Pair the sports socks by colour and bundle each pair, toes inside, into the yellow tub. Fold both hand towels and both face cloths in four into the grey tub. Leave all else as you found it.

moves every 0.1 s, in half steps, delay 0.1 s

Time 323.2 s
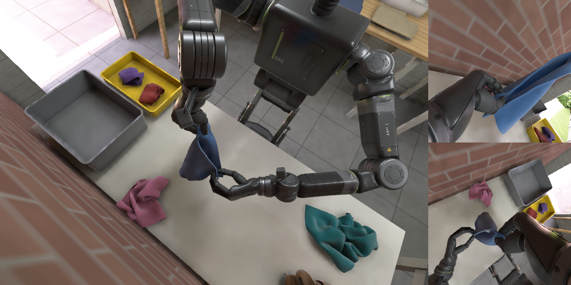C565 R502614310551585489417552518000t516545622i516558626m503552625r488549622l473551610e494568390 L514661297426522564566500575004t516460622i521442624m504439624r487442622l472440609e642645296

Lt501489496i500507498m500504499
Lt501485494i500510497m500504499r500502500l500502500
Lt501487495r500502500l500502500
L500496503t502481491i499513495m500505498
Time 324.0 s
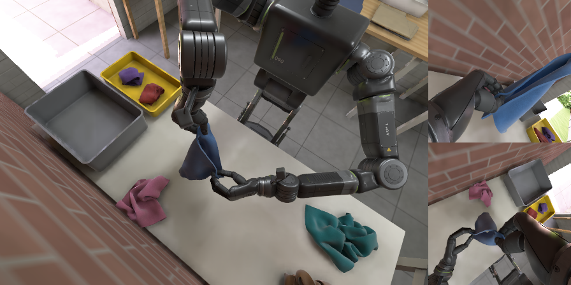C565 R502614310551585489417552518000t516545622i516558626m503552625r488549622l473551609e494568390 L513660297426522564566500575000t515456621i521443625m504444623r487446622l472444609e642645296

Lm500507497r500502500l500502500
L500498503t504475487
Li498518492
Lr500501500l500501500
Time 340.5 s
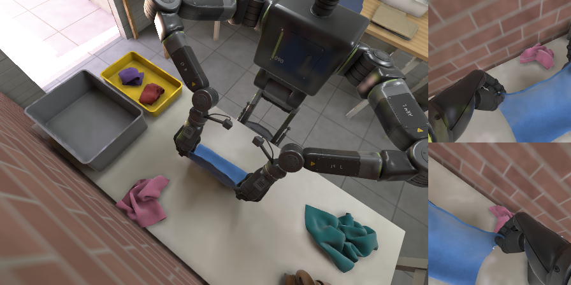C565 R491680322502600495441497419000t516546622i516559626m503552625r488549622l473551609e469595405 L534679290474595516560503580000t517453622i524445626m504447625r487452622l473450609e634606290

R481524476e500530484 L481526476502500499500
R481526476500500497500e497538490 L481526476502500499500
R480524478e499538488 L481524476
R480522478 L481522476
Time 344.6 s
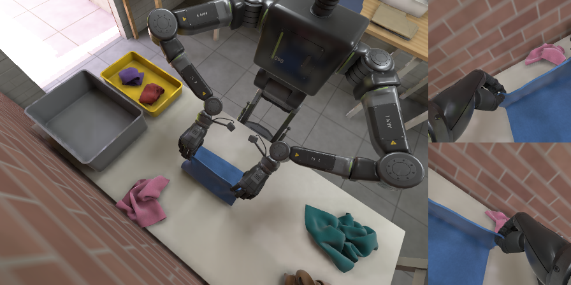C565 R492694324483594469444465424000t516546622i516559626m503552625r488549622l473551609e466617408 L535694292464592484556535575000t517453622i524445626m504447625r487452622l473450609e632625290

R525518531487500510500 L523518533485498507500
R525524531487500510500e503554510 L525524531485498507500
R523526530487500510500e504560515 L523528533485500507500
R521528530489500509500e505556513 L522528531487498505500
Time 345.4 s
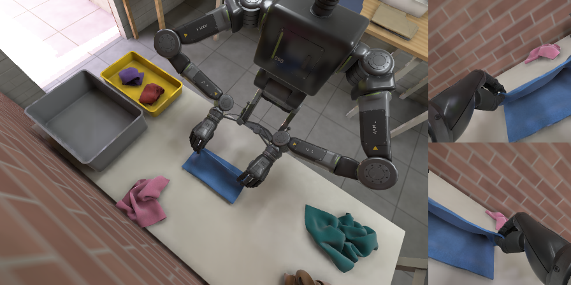C565 R500704336473585455449448431000t517546622i516559626m503552625r488549622l473551609e468636412 L543703304457584468551552569000t517452621i524445626m504447625r487452622l473450609e632639293

R514520517495500504500 L514522517496500501500
R512518516 L512520516496500501500
R511518514497500502500 L511520514497500502500
R511520514 L511520514
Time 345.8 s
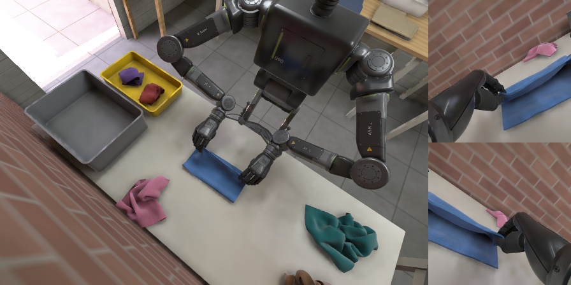C565 R502708339471584453450445433000t517546622i516559626m503552625r488549622l473551609e469642414 L545708307456583465550555567000t517452621i524445626m504447625r487452622l473450609e632644295

R510520513497500502500 L510518513498500501500
R509520511e507524509 L509520511498500501500e493512508
R507520509e508526514 L506520508
R505518506e507522515 L505518506498500501500
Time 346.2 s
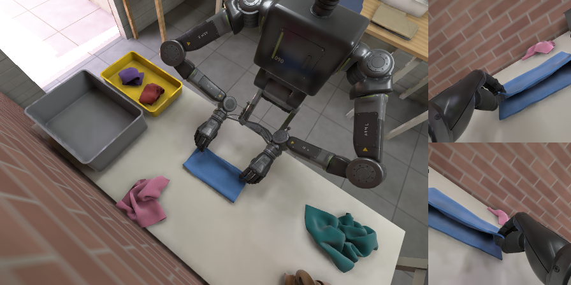C565 R504712341470583452451444433000t517546622i516559626m503552625r488549622l473551609e471647415 L547712309455582465549556567000t517452621i524445626m504447625r487452622l473450609e632648297

R504510505 L504510505
Lt503475486
hold
hold
hold
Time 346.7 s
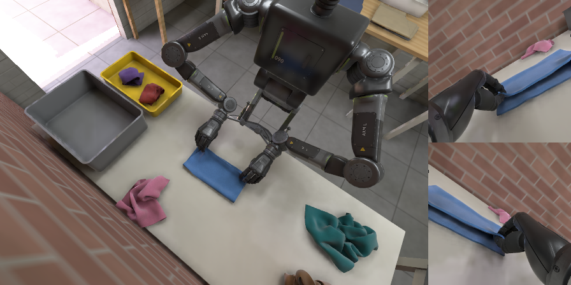C565 R504715342470583452451444433000t517546622i516559626m503552625r488549622l473551609e472650416 L547714310455582464549556566000t517452621i524445626m504447625r487452622l473450609e631649297

hold
R500500500
hold
R502498499
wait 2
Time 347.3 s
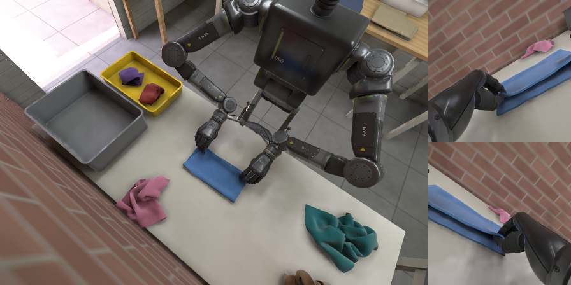C565 R504715341470583452451444433000t517546622i516559626m503552625r488549622l473551609e472650416 L547714310455582464549556566000t517452621i524445626m504447625r487452622l473450609e631649297

hold
R498500501 L504498505
L507500509
R497500502 L509500511
L507500509t503476486
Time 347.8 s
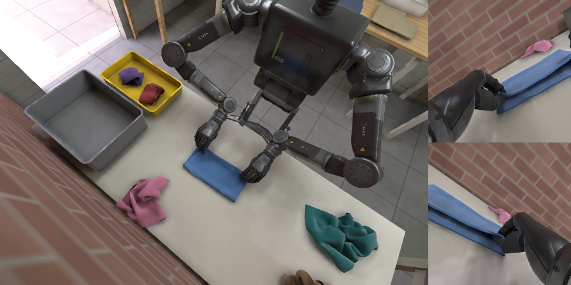C565 R504715341470583452451444433000t517546622i516559626m503552625r488549622l473551609e472650416 L548715311455582464549556567000t517452621i524445626m504447625r487452622l473450609e631650298

Rt502518491i504482493m501496497r500502500l500502500 Lt501483491i496515493m501505497r500498500l500498500
Rt500503498i504490497m501501499r500505500l500505500 Lt499498499i497506497m500500499r500494500l499495500
Rt498492502i503497499m501504501r500507500l498508500 Lt498509502i498500499m500497500r500493500l499492500
Rt496491502i501498499m501505501l500505500 L501498502t499512503i497500499m500497500r500493500l500495500
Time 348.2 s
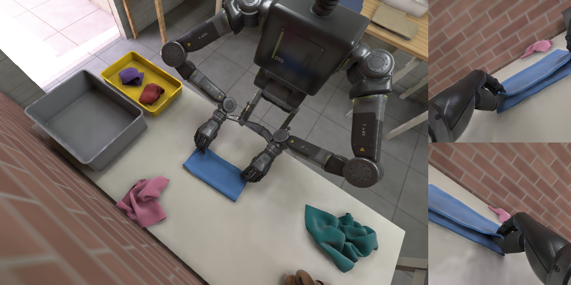C565 R504715342470583452451444433000t519544623i520559626m504553624r488553621l473554609e472650417 L549715312455582464549556566000t516453621i524443626m504446625r487448622l472447609e631650298

Rt495492502i501498499m500504501l500503500 Lt499513504m500497501l500496500
Rt497492501i501501499m500504500r500503500l501503500 Lt499511502i498499499m500496500r500496500l500496500
R501498502t499497500i500502500m500502500r500503500 Lt500504500i499498500m500497500l500496500
Lt500500499
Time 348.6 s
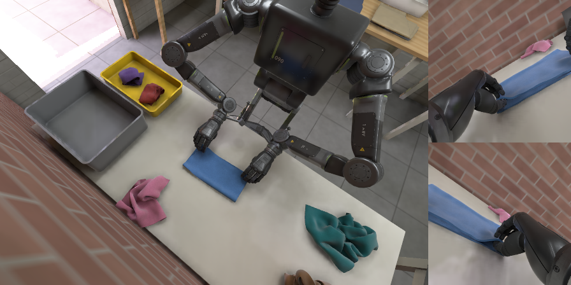C565 R504715342470583452451444433009t514534625i521557625m504558625r488558621l473560609e472650417 L549715312455582464549556566010t515467625i521443625m504442625r487442621l472440609e631650298

Rt501501500 Li501499501
R501498502t501499500i500503500m500502500r500503500l500503500 L501496502t500501500i501497500m500498500r500497500l500498500
Lt500501500
R501496502 Li500498500
Rt500499500
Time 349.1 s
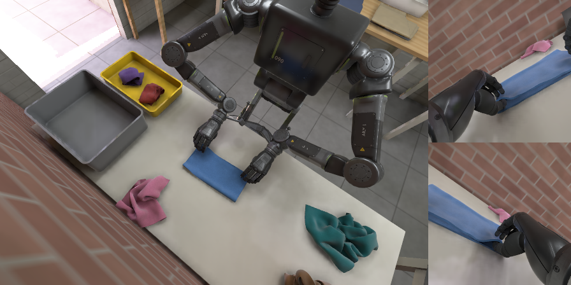C565 R504715342470583452451444433012t515533624i521561625m504560625r488562621l473563609e472650417 L549714312455582464549556566013t515467624i521439625m504439625r487439622l472437609e632650298

Rt500497500i500502500m500503500r500502500l500502500 Lt500502500i500497500m500498500r500498500l500497500
R501498502 Li500498500
R502496503i500502500r500502500l500502500 L502496503t500503500i500497500m500497500r500497500l500497500
R505496506t500498500i500502500m500502500r500502500l500502500 L507494505t500503500l500498500
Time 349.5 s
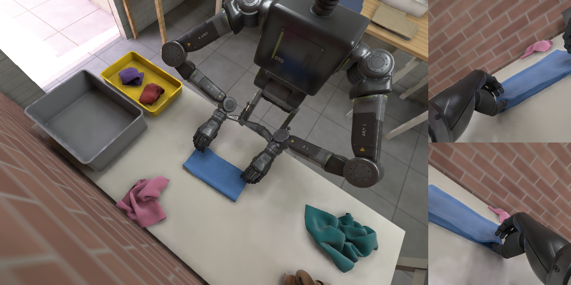C565 R504714342470582452451444433017t515531624i521563625m504563625r488564621l473565609e472650417 L549714312455582464549556566017t515469624i521437625m504437625r487437622l473434609e632650298

R507494509t500497500i500503500m500503500r500503500l500503500 L509494508t500503500i500497500m500497500r500497500l500498500
R510492515 L511494511l500498500
R512490519t500498500i500503500m500502500r500502500l500502500 L515490516t501503500i500497500m500497500r500497500l500497500
R513490520t500498500m500502500r500502500l500502500 L516488518
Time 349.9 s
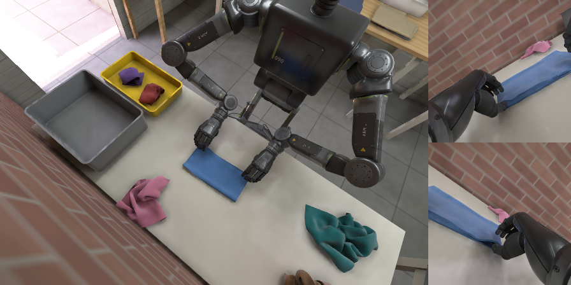C565 R505713344470583452451444433023t515528624i521566625m504566625r488567622l473568609e472650418 L551713314455582464549556566023t514472624i521434625m504434625r487433622l473432609e633650298

R512488519t500498500i500502500m500502500r500502500l500503500 L515488516t500503500i500497500m500497500r500497500l500497500
R508486517t500497500i500502500m500503500r500503500 L513486513t500502500
R504484512i500502500l500502500e494492502 L512486509t500503500i500497500m500497500r500497500l500497500
R501482507500498500500t500497500i500503500m500503500r500502500l500502500e491486502 L508484504
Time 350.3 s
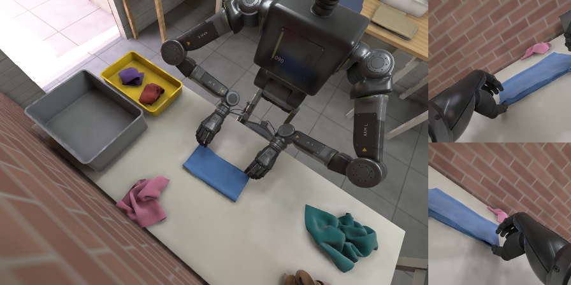C565 R507711348470583452451444433028t515525624i521568625m504569625r488569622l473571609e471650420 L554711317455582464549556566029t515475624i521431625m504431625r487430622l473428609e634651298

R498480504502496499500r500502500l500503500 L506482498500502497500t500503500i500497500m500497500r500497500l500497500
R495478504505496496500t500497500i500503500m500502500r500502500 L503476495503504495500
R492476503506494495500m500502500r500503500l500503500 L503474495507506492500t500503500i500498500m500497500r500498500l500497500
R491472505511490494500t501497500i500502500m500502500 L507470492507508489500
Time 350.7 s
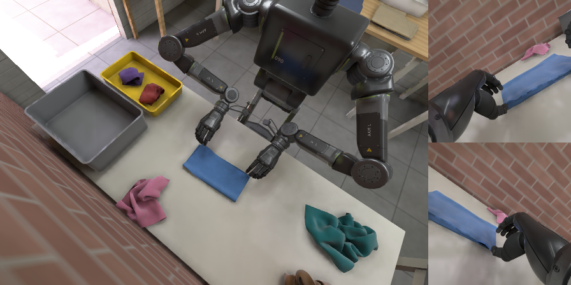C565 R507707349473584453452446431034t514522624i521572625m504572625r488572622l473574609e469647421 L555707316456583466552554566035t515478624i521428625m504428625r487427622l473425609e637648297

R489468506513488495500i500502500m500502500r500502500l500502500 L508468491509510488500t500503500i500498500m500498500r500498500l500498500
R489464506515486493500t500497500i500503500m500503500r500502500l500502500e475440530 L508464491509512485500i500498500
R489462506517484492500r500502500l500502500e478434530 L508462491509514483500t500503500i500497500m500498500r500497500l500498500
R488458507518482491500t500497500i500502500m500503500r500503500l500503500 L508458491508516481500l500498500
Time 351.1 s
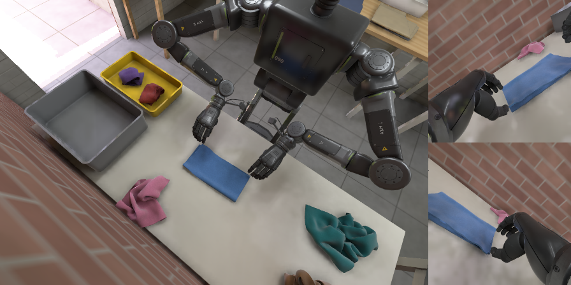C565 R505701350481589459457455422040t515520624i521575625m504575625r488575622l473577610e465637426 L557701315462589475561545565041t515481624i521425625m504425625r487425622l473423609e642639294

R486456508521482491500t500497500i500502500 L510458490510518480500t500503500i500497500m500497500r500497500l500497500
R486454508524480491500t500497500i500502500m500502500r500503500l500503500 L510454490510518477500
R486454508525478493500i500502500m500502500 L510452487510520474500t500503500i500498500m500497500r500498500l500497500
R485450507525478493500t500498500i500503500m500502500r500502500l500502500e495434545 L510450487509522473500i500498500r500498500
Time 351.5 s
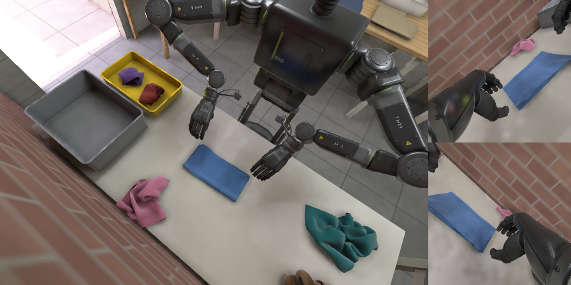C565 R502692352491596472466471411046t515516624i521577625m504577625r488578622l473580610e461623434 L559692313474595485575529559047t515484624i521422625m504422625r487422622l473420610e649625292

R485450507525478493500m500502500e500446538 L510452490507522474500e524432504
R491466505516486495500r500501500e501468524 L506466495505514483500
R498486501506494498500
hold
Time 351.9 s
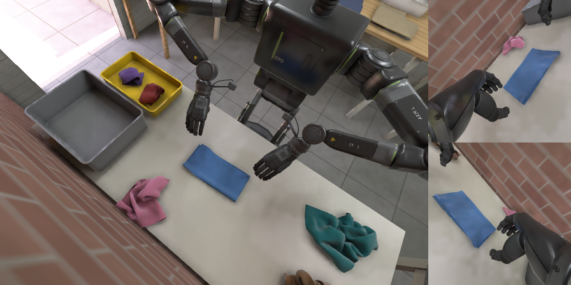C565 R500685353497599485477485404050t515515624i521579625m504579625r488579622l473581610e460611441 L561684311487599492585515550050t515486624i521421625m504421625r487420622l473418610e653612292

hold
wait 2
L503500500
hold
R501498502
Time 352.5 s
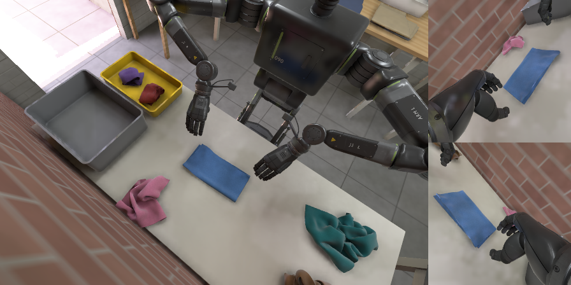C565 R500685353497599485477485404050t515515624i521579625m504580625r487579622l473581610e460611441 L561685311487599492585515550050t515486624i521421625m504421625r487420622l473418610e653611292

hold
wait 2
R506500485500486500500t500498500i500501500m500501500r500502500l500502500
R512500470503470500500t500497500i500502500m500502500r500503500l500503500
R516502462503464500500m500502500
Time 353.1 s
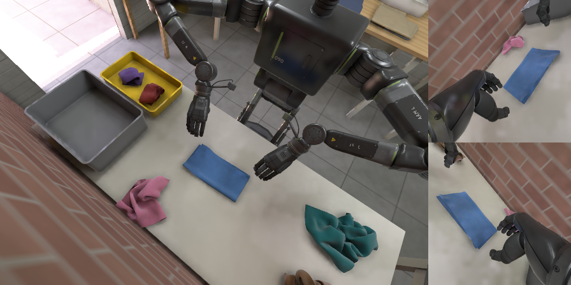C565 R501685351498599485484485402051t515514624i521580625m504580625r487581622l473583610e460611441 L561685311487599492585515550050t515486624i521421625m504421625r487420622l473418610e654611292

R515502460503466500500t500498500i500502500m500502500r500502500l500502500
R514504463503466500500t500498500i500502500m500502500r500502500
R514504466503468500500t500498500i500502500m500502500r500502500l500502500e502484463
R514506469502470499500t500498500i500502500m500502500r500502500
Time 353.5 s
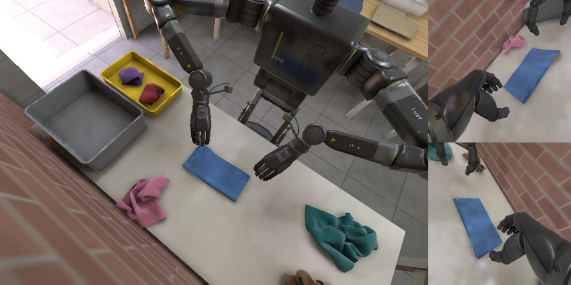C565 R504686343501599488509488401056t515511624i521582625m504583625r487583622l473585610e461607432 L561685311487599492585515550050t515486624i521421625m504421625r487420622l473418610e654611292

R514508469502470499500t500498500i500502500m500502500r500502500l500502500e507480454
R514508469503470500500t500498500i500502500m500502500r500502500e509476450
R515510470503472500500t500498500i500502500m500502500r500502500l500501500e512476447
R513510472501472502500t500497500i500502500m500502500r500502500l500501500e519466440
